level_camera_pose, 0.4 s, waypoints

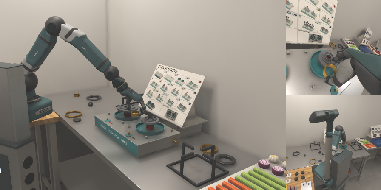R -31 518 1420, 4 99 13, 95 1 -33, 43, tips 15 17 124, 24 75 125, 7 75 125. Base. Camera 695, 0 29 96, 100 -1 0
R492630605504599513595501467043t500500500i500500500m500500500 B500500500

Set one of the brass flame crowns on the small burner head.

R511629606505599513595499469028t501510499i499495500m500495499
